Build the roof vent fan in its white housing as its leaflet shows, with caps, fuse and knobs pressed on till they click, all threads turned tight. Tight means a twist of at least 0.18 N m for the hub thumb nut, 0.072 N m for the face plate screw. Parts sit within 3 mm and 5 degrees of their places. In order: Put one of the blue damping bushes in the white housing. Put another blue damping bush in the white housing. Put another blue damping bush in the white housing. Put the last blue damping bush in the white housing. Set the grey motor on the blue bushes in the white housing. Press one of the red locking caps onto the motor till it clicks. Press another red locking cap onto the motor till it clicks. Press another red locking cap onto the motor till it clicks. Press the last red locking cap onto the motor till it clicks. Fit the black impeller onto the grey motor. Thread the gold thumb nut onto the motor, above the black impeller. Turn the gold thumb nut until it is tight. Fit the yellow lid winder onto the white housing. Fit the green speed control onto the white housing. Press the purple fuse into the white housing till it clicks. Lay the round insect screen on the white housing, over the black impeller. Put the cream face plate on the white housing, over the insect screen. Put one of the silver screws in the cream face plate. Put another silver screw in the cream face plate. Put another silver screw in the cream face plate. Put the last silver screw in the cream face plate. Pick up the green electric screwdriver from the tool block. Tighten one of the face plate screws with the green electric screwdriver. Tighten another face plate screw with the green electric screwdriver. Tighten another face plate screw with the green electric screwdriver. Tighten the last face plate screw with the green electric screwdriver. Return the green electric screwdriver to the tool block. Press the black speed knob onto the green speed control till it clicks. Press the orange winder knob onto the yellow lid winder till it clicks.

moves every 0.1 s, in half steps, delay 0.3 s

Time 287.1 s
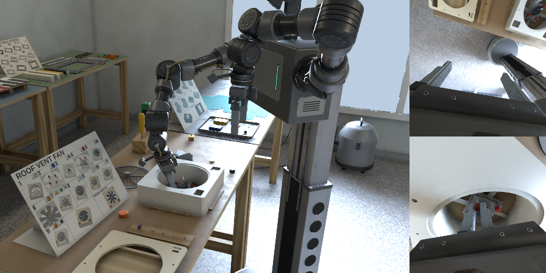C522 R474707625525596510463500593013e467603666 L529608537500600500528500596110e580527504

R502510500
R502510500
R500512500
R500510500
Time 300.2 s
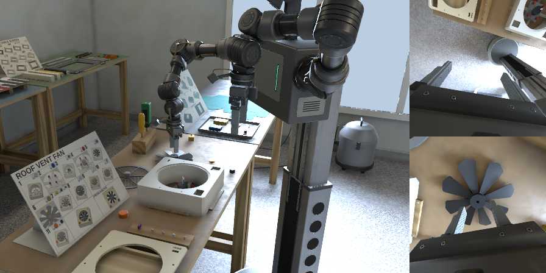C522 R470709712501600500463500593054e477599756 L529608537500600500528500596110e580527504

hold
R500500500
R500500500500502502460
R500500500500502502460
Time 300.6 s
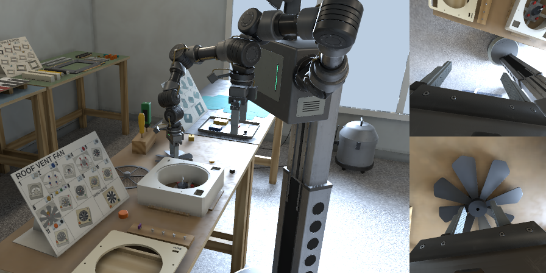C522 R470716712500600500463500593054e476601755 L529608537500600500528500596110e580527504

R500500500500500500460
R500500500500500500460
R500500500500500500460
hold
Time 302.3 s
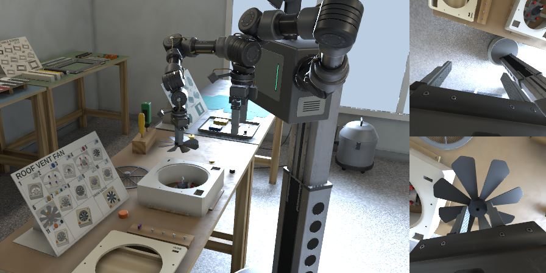C522 R478687687500600500464500593039e465588739 L529608537500600500528500596110e580527504

R517498366e481500346
R517500366e493504353
R515502368e502504367
R512506380
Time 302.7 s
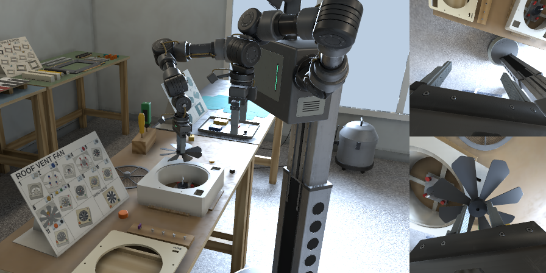C522 R481686659501600500464500593039e458589708 L529608537500600500528500596110e580527504

R510510397500498502500
R507520434
R504528464
R501522488498500500500
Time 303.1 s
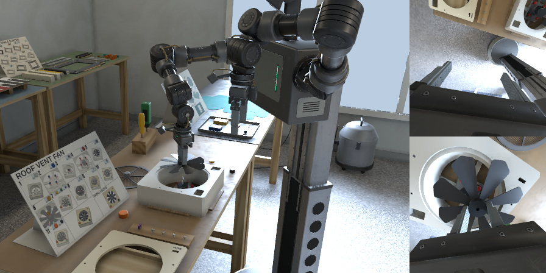C522 R484687635500600501464500593039e459591683 L529608537500600500528500596110e581528504

hold
hold
hold
hold
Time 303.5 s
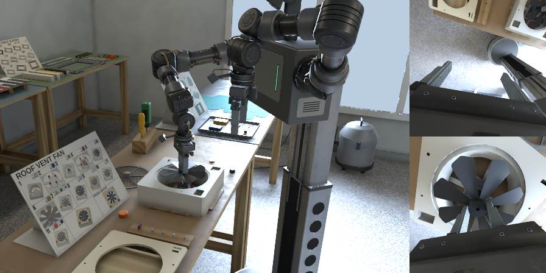C522 R484692630500600500463500593039e461594678 L529608537500600500528500596110e581528504

R500502500
R500506500
R500510500
R501512502
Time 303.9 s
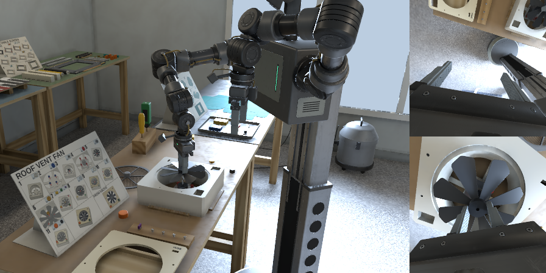C522 R484692630500600500463500593039e461595678 L529608537500600500528500596110e581528504

R501512502
R502510500
R500510500
R500510500
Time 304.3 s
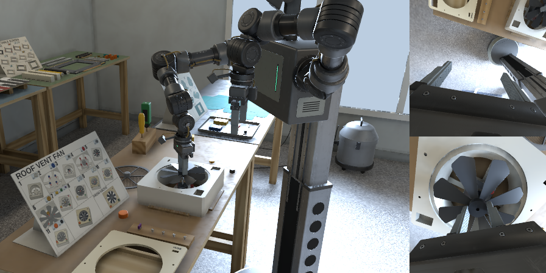C522 R484694630500600500463500593039e461596678 L529608537500600500528500596110e581528504

R500510500
R500510500
R500512500
R500512500
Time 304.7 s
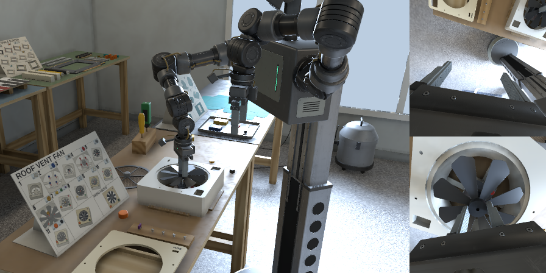C522 R484696630500600500463500593039e462598678 L529608537500600500528500596110e581528504

R500510500
R500510500
R500510500
R502510500
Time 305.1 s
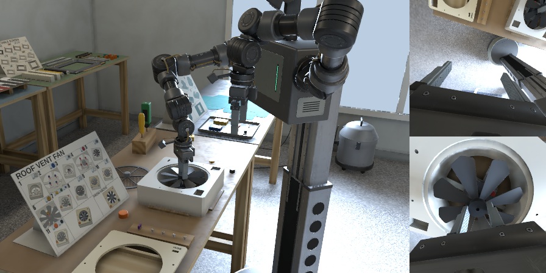C522 R484699630500600500463500593039e462600678 L529608537500600500528500596110e581528504

R502510500
R500510500
R500510500
R500510500
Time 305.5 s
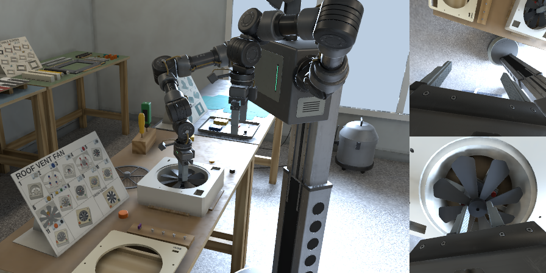C522 R484701630500600500463500593039e462601678 L529608537500600500528500596110e581528504

R500512500
R500512500
hold
hold
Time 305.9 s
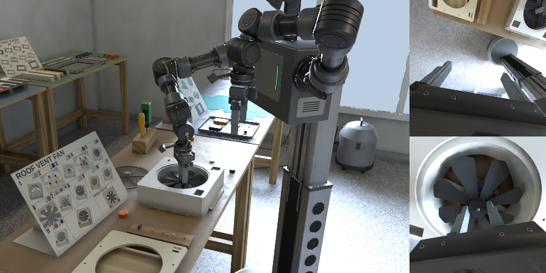C522 R484703630500600500463500593039e463603678 L529608537500600500528500596110e581528504

hold
R500502502500500500511
hold
hold
hold
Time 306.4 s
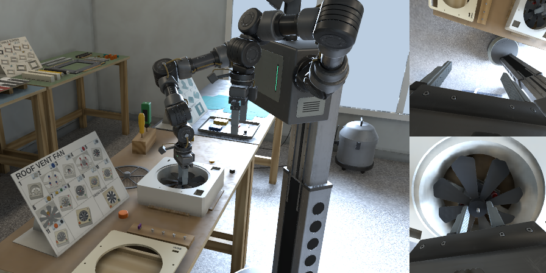C522 R484704630500600500463500593039e463604678 L529608537500600500528500596110e581528504

R502490500
R503470505
R508454518500498500494
R515446541500496500500
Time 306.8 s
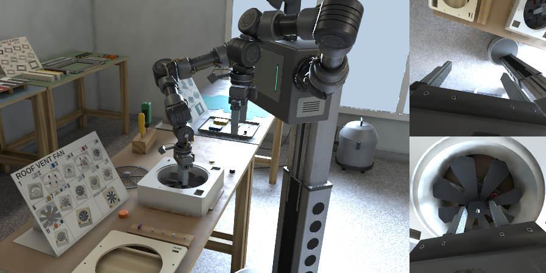C522 R484704630500600500463500593050e463604678 L529608537500600500528500596110e581528504

R527448568500484500500
R536458593500466500500e484464560
R542478609500448500500
R543494613500434500500
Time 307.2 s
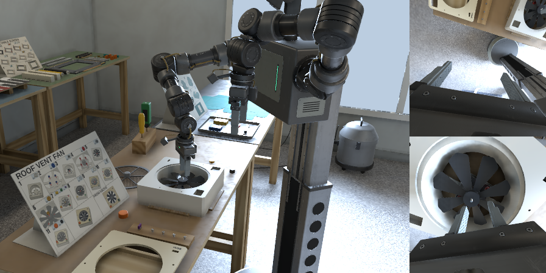C522 R488694637500600500459500591044e460597684 L529608537500600500528500596110e581528504

R543510613502428499500
R543520613502428499500
R546530611502434500500
R547534607500442500500
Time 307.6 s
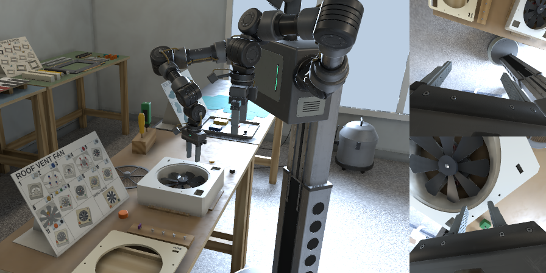C522 R496691660500600499424500565044e458595699 L529608537500600500528500596110e580528504

R548538610500448500500
R547538607500454500500
R546540603500460500500e552538629
R543540596500466500500e566530639
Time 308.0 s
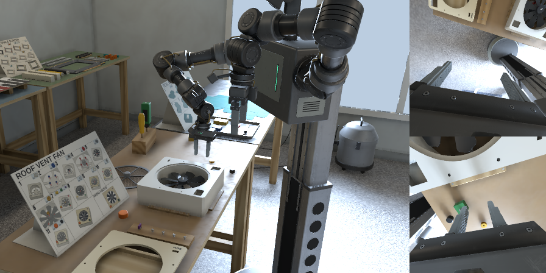C522 R506698683500600500404500527044e462605720 L529608537500600500528500596110e581528504

R535536580500472500500
R526526557500480500500
R515516534500488500500
R506508512
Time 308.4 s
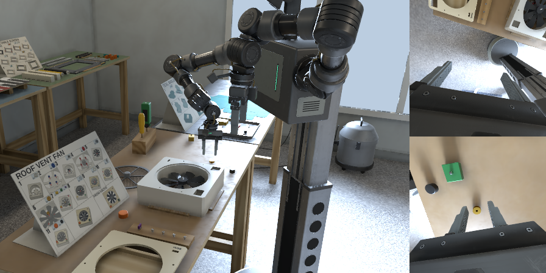C522 R514706702500600500400500503044e475612746 L529608537500600500528500596110e580527504

hold
hold
hold
R500514502
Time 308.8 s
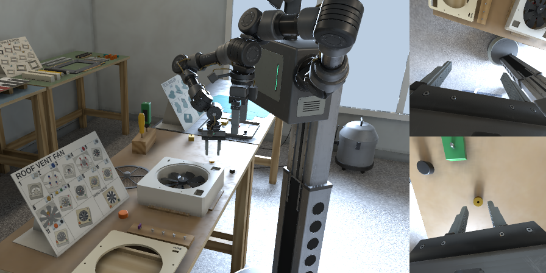C522 R516709707500600500400500497044e480613754 L529608537500600500528500596110e580527504

R501528504
R501536504
R500534502
R498530500
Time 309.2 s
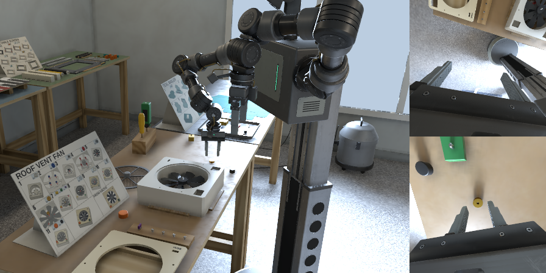C522 R516711707500600500400500497044e481614755 L529608537500600500528500596110e580527504

R500524500
R500514498
hold
hold
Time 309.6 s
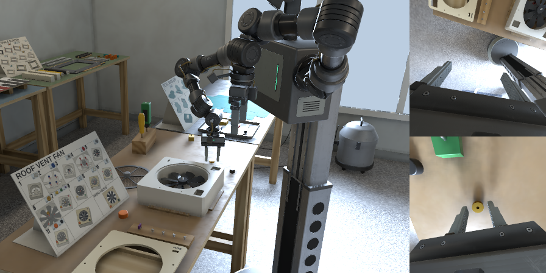C522 R516718707500600500400500498044e483618756 L529608537500600500528500596110e580527504

R500498500500500500460
R500498500500500500460
R500500500500500500460
R500500500500500500464
hold
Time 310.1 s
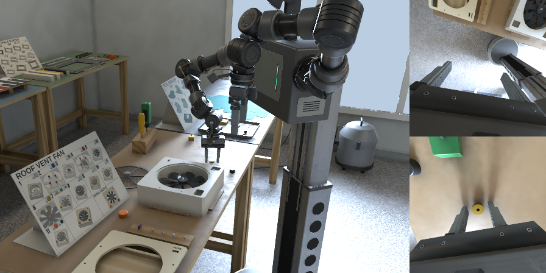C522 R516718707500600500400500497043e484618756 L529608537500600500528500596110e580527504

hold
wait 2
R497480493500496500500
R494458482500488500500
R485444459500472500500
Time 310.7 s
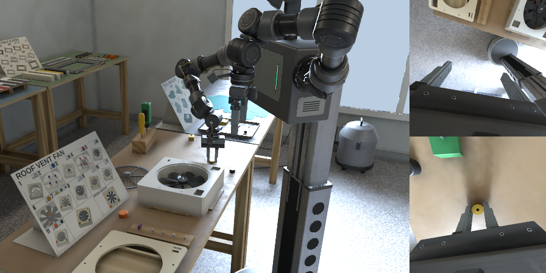C522 R516718707500600500400500497025e484618756 L529608537500600500528500596110e580527504

R476440435500456498500e424476394
R465438412502442499500e409466353
R458436400502432500500e419454339
R454436391502424500500
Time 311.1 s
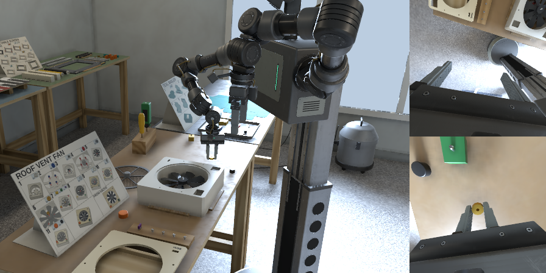C522 R514710701500600499401500484025e475614745 L529608537500600500528501596110e580527504

R456442389502422500500
R454454389502424500500
R453468386500426500500
R449482383500432500500
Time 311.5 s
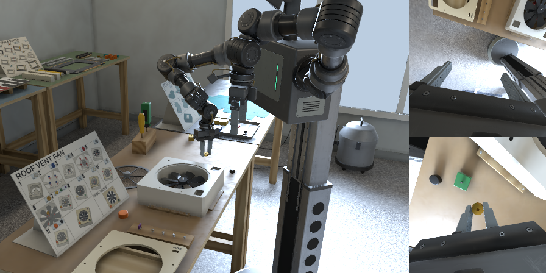C522 R506697681501600500421500439025e461604715 L529608537500600500528500596110e580527504

R448492379498438500500e498472413
R449498377498442500500e504480413
R452500382498444500500e510486414
R460502400500452500500
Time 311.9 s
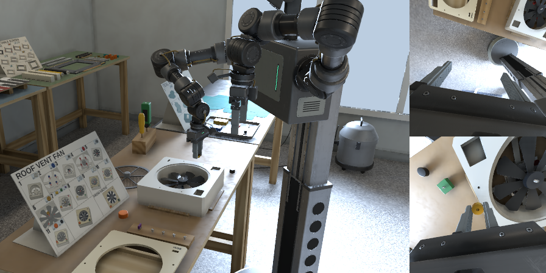C522 R496691657500600501460501408025e459596695 L529608537500600500528500596110e580527504

R469506423498462501500
R480520452498476501500
R489528477500488502500
R496522493
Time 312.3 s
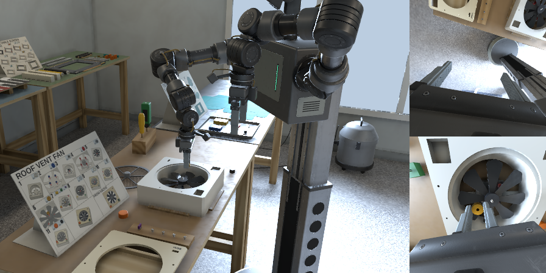C522 R486691634501600501496501400025e460594680 L529608537500600500528500596110e580527504

hold
hold
R502500500
hold
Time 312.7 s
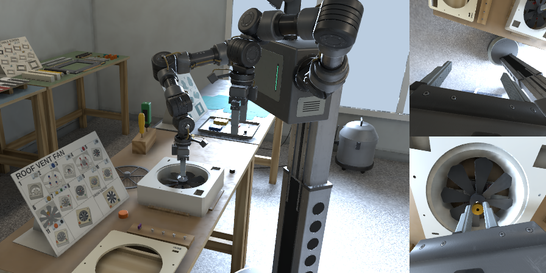C522 R484696629500600501504501400025e462597677 L529608537500600500528500596110e580527504

R500502502
R500506502
R500510502
R501512502500498500500
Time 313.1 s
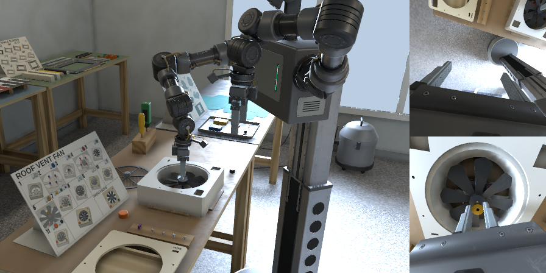C522 R484696629500600500504500400025e462597677 L529608537500600500528500596110e580527504

R501512502
R500512502
R500510500
R500510500
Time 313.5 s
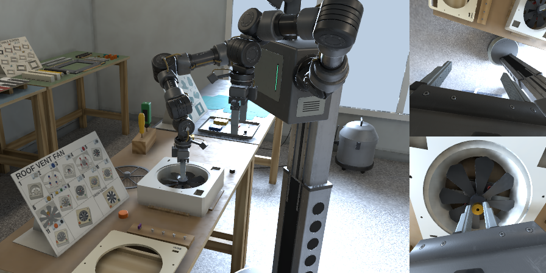C522 R484698630500600500505500400025e462599677 L529608537500600500528500596110e580527504

R500508500
hold
hold
hold
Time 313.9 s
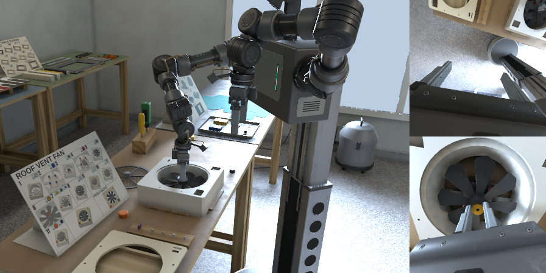C522 R484700630500600500505500400025e462600677 L529608537500600500528500596110e580527504

hold
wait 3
R500500500500546500500
R500500500500594500500
R500500500500616500500
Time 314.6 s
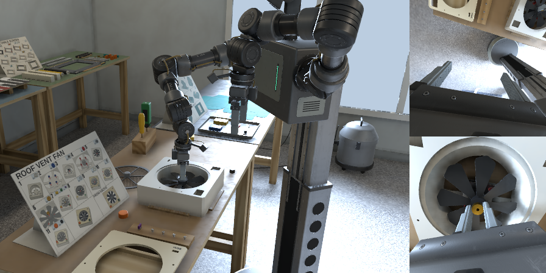C522 R484700630500600500505500400025e462600677 L529608537500600500528500596110e580527504

R500500500500616500500
R500500500500616500500
R500500500500616500500e499502506
R500500500500618500500
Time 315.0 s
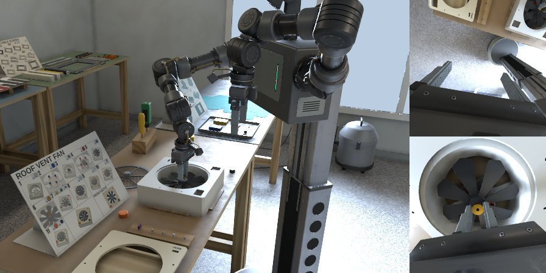C522 R484700630500600500437500422025e463605680 L529608537500600500528500596110e580527504

R502500500500616500500e498494501
R502500500500616500500e498494501
R500500500500616500500
R500498500500616500500e500500500
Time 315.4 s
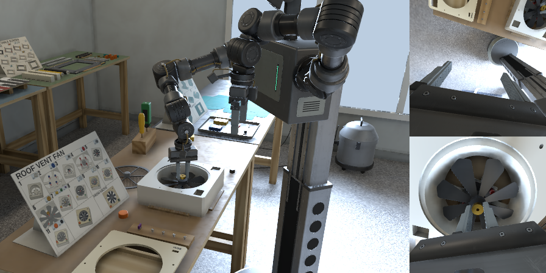C522 R484700630500600500400500494025e463606680 L529608537500600500528500596110e580527504

R500498500498618500500e500500502
R502498500500618500500e499494498
R502498500500618500500e501498496
R500498500500618500500
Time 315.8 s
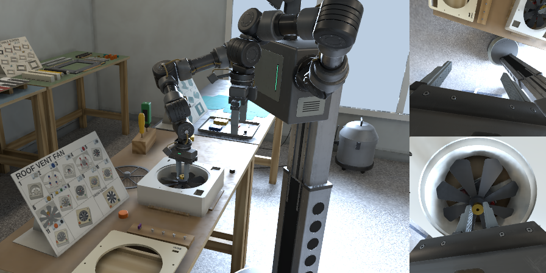C522 R484700630500600500428500569025e463606681 L529608537500600500528500596110e580527504

R500498500500616500500e500498498
R500498500500616500500e499494498
R500498500500616500500e499494496
R500498500500618500500e500500498
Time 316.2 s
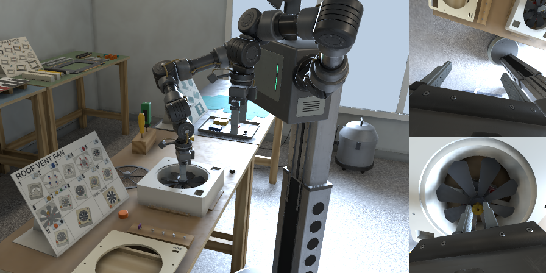C522 R484700630500600500503500600025e463606680 L529608537500600500528500596110e580527504

R500498500500616500500e500500498
R500498500500618500500e499492496
R502498500500618500500
R502498500500616500500e500500498
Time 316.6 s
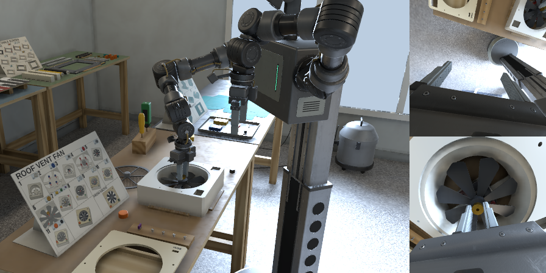C522 R484700630500600500576500565025e463606680 L529608537500600500528500596110e580527504

R500498500500616500500e500498498
R500498500500616500500
R500498500500610500500e501506502
R502498500500570500500
